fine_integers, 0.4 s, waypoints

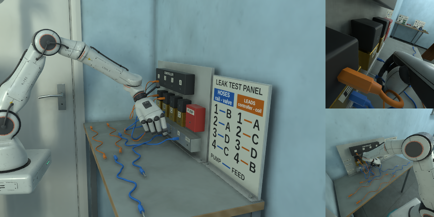R 705 105 39, 33 8 -94, 25 -97 1, 0, tips 24 53 155, 26 78 158, 10 64 89, -14 61 79, -31 60 72. Base. Camera 545 -1131 436, 12 97 -21, 99 -12 2
70492,10505,3880,-30338,-3883,-5259,0,2371,5272,15535,2588,7763,15812,959,6431,8863,-1401,6099,7919,-3145,5963,7187,0,0,0

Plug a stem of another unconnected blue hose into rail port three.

71065,10749,4243,-30266,-3638,-5646,0,2651,6699,14806,2881,6268,14972,957,6376,8924,-1444,6079,7947,-3093,5962,7177,-10,-8,0
